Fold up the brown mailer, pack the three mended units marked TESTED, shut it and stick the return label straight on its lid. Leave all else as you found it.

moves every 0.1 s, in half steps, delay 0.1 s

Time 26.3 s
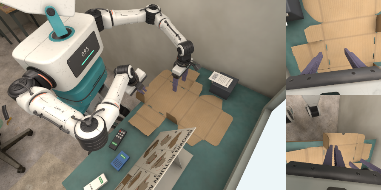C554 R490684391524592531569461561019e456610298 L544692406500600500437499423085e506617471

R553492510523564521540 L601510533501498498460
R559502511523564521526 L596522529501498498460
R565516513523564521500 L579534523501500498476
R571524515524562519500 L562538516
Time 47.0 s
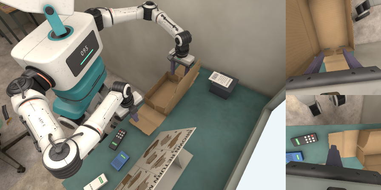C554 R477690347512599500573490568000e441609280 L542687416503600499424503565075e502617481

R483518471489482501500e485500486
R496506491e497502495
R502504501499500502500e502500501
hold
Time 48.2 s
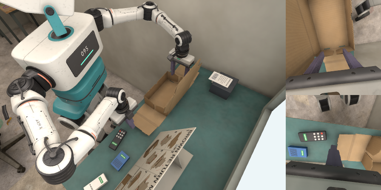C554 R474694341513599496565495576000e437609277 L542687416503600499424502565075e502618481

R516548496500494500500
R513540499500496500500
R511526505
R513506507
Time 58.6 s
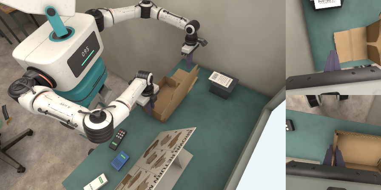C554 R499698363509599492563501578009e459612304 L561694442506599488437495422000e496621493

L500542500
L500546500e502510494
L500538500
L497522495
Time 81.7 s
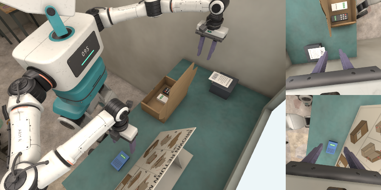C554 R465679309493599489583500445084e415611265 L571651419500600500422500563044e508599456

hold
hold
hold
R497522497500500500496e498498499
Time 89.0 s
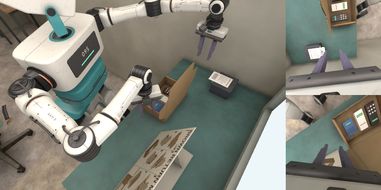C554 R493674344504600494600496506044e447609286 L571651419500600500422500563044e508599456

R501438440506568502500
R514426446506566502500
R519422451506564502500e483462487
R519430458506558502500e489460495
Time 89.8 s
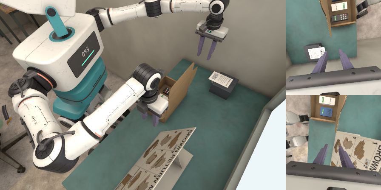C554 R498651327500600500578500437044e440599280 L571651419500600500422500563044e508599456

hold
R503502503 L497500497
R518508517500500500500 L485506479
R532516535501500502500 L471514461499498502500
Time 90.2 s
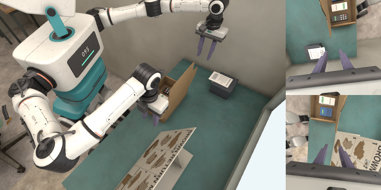C554 R498651328500600500578500438044e441599281 L570651418500600500422500563044e508599456

R541520548 L462520449501498502500
R546520553500502500500 L455522443e501508496
R544518553500502500500 L455518445
R539516550 L461516452
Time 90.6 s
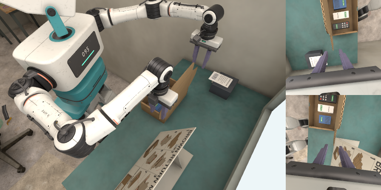C554 R509655340498600501578502437044e452600293 L560656405499600501421499562044e508602456

R533514540 L467514460499500502500
R525510529501500498460 L475510469499500502460
R514506516501500498460 L486504482499500502460
R505502505500500500460 L495502495500500500460
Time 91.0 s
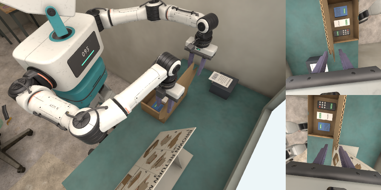C554 R514658347499600501578501437044e457601300 L555658398499600501422498562044e508603454

hold
R500500500500500500470 L500500500500500500475
L500500500
hold
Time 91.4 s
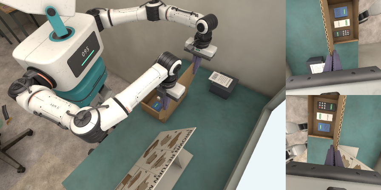C554 R514658347499600501578502437002e457601300 L555658398499600501421498562002e508603454

hold
hold
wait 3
L500500500500498500500
R498500501501508498500 L499500502500490500500
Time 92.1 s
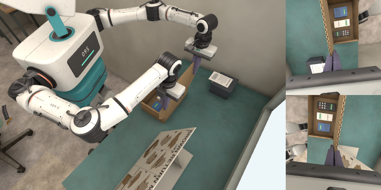C554 R514658347498600501578502437002e457601300 L555658398499600501421498562002e508603454

R498498501500520500500 L498500501500482500500
R497498503500532500500 L495500503500468500500
R495498505500542500500 L493500504500456500500
R494498509500552500500 L490500506500448500500
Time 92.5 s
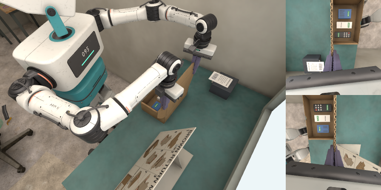C554 R513658348498600501561502421002e456601300 L554658399499600501409498542002e508604455

R495498511500562500500 L488500505500440500500e498496516
R496498514500568500500 L487500503500432500500
R496498514500570500500 L487498501500428500500
R498498514500574500500 L486498498502426501500
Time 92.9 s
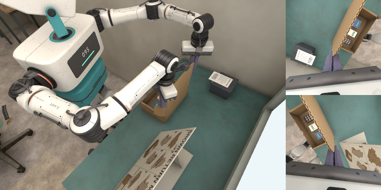C554 R512658350499600501523501403002e457600300 L551658399499600501400499501002e508604458

R500500515500576500500 L486500496502426501500
R502500515500572500500 L487500494500428500500
R505500514500568500500 L487500494500430500500e502496501
R505500512499562502500 L489500493502438501500e498494501
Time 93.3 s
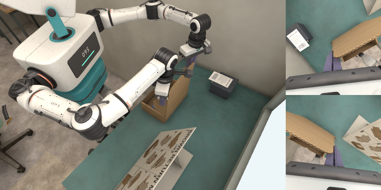C554 R512658353499600501469500405002e457600302 L549658398499600501415500448002e508604459

R504500509500552500500 L491500494500448500500
R501500511497540497500 L491500496497460497500
R497500512494528492500 L489502501494472492500
R485506517486514482500 L480506511484484483500
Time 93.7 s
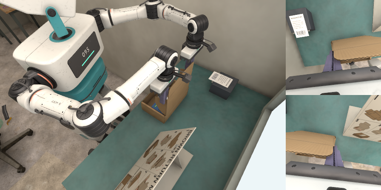C554 R513658355500600499437500422002e458599304 L547658398501600500438500421002e508604460

R475510522479504472500 L474510520476494473500
R470514527473500468500 L469516525473500468500
R471516525473500468500 L471518523475500469500
R471520523475500469500 L472522521475500469500
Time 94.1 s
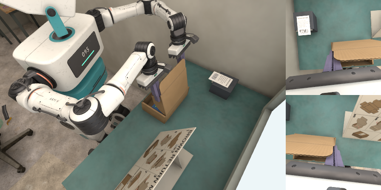C554 R507660360522596482434501425002e458595304 L541660402522596483442499418002e503608480

R474522522475500469500 L474526522475500471500
R474526522475500469500 L474528522475500471500
R478526519477500469500 L476528519479500472500
R487516511486500482500 L485518510488500484500
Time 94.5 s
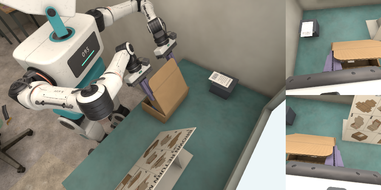C554 R501666364544583465435503424002e461592314 L535666407545582464442497419002e490615501

hold
R501500498501500498500 L501502496501500502500
hold
L500502500502500501500
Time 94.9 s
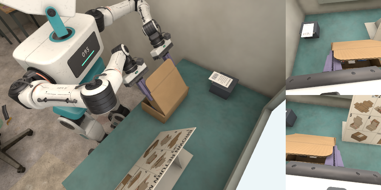C554 R500667365548579462435503424002e463593319 L534667407549578461441496419002e485616507

R502500501501500498524
hold
hold
hold
hold
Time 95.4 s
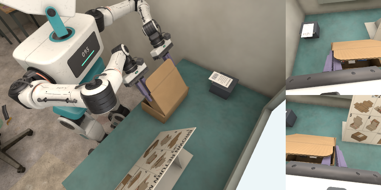C554 R500667365548579462435503424026e463593319 L534667407548578461441497419002e485616507

hold
hold
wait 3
R498500501499500502500
R487492509502496509500
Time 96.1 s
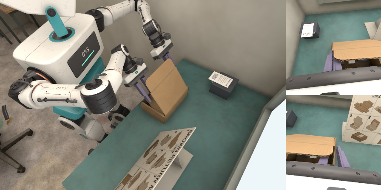C554 R500667365548579462435504424026e463593319 L534667407548578461441497419002e485616507

R477482517504494516500
R469474525511496520500
R465474530515498521500
R471480523514500518500
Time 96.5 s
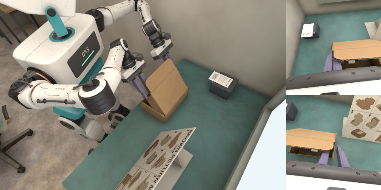C554 R495663369540586468437500422026e462591317 L534667407548578461441497419002e485616507

R479486511512500516500
R473494485508500508500
R468498458505500503474
R480500443514500504500
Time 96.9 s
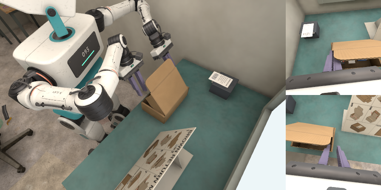C554 R488660369532591475437501422026e460591313 L534667407548578461441497419002e485616507

R502500438527500507500
R530498442539498510500 L500502500
R552498452549496511500e424548395
R564496467553496512500e440548428
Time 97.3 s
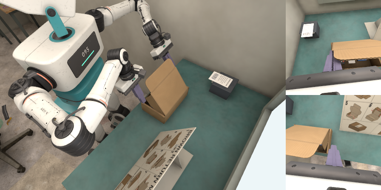C554 R491660356526597498438515423000e449597290 L534667407548578461441497419002e485616507

R572492486551498511500
R577492514549498509500
R577492539544496507500
R573498561532498504500
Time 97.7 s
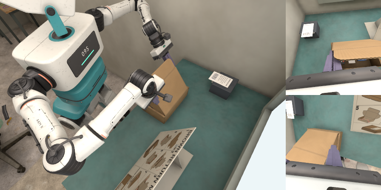C554 R507658356517592535437538432000e442607280 L534667407548579461441497419002e485615507

R565506575518500503500 L500502500500500500524
R554514578508500500500
R540518575
R522520558
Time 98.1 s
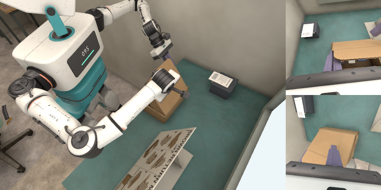C554 R521660372514587547436544437000e452613292 L534667407548578461441497419002e485615507

R506518539
R501512521
L499498502502500501500
L494490509507506504500
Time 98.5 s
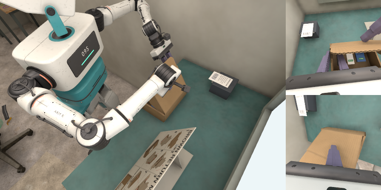C554 R522662378515587547436545437000e456614298 L534667407548579462441497419026e485616506

L485480517514510508500
L472476526517508515500
L466474528518504519500
L473478524516500517500
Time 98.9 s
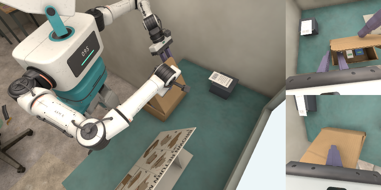C554 R522662379515587547436545437000e456614298 L529663412539586468437500423026e485613506

L483486518513500514500
L507494529506500508500
R497506503 L527498540
R489522510 L538500545
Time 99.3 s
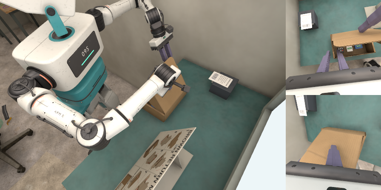C554 R522663379515587547436545437000e456614298 L528660417532591474437500423026e486611505

R481542516 L532504542503500503474
R481554516 L501522535513500514500
R484558512 L468540529522500526500
R487556509 L455548523525500531500e528498472
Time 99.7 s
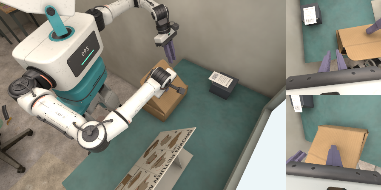C554 R519671382515587547436545437000e455617298 L531663426525595480437500423010e483611508

R488556507 L452546518525498529500
R491552504 L449536497516500517500
R496546501 L444528471
R499536498 L432530451
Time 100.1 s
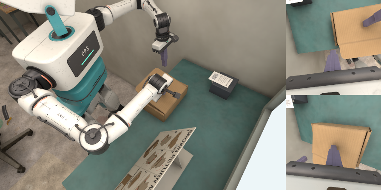C554 R516681384515587548436545437000e454622298 L519672427508599493437500423000e489611503

R501528496 L427538441
R502518494 L436540444
R502514494498500501500 L454536455e525514461
L476522475e514502477
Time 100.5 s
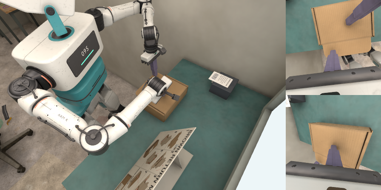C554 R516684385515587548437545437000e454625298 L505680415509599493436501423000e494615495

Le503498495
hold
L502500501
hold
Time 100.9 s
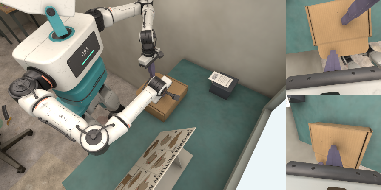C554 R516684385515587547437545437000e454625298 L503682413509599493436500423000e496615493

hold
L502502499
hold
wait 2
L497500510500498500500
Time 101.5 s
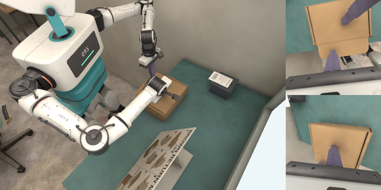C554 R516684385515587547437545437000e454625298 L503682413508599493436500423000e496616493

L493504517
L494524515
L498544506
L500554500
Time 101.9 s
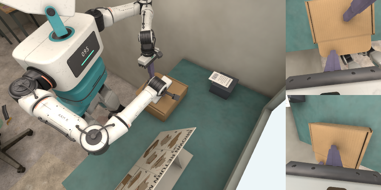C554 R516684385515587547437545437000e454625298 L502687416509599493437500422000e494617495

L502556499
L505560497503500505500
L505554495504500507500
L492532506506500508500
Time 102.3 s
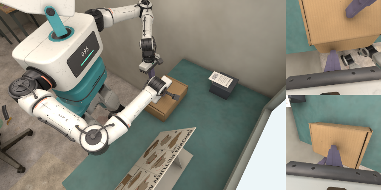C554 R516684384515587547437546437000e454625298 L502696415507600494437500422000e495621494

R505514495 L480510520508500510500
R516498496498500501500 L470474527508500508500
R533480492496500499500 L468456529507500506500
R558470493495498495500 L479468517
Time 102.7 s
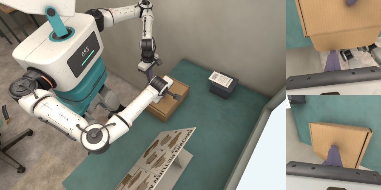C554 R518683384515587546437544437000e455624299 L497694419502600499437500422000e494621494

R574472493492498490500 L492488506501500502500
R587488490491500487500 L499500502
R591502485490500489500
R578518479492502492500
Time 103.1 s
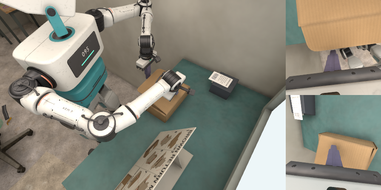C554 R535679382520589542440545433000e460620307 L495691421500600500437500422000e494619496

R560530475496502493500
R537538479
R518538486
R507524496
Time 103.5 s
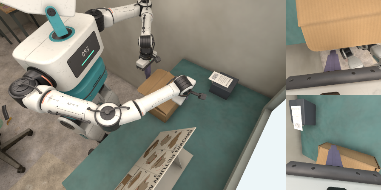C554 R546685378523589539441545433000e463622317 L495691421500600500437500422000e494619496

R502508499
R500502500
hold
hold
hold
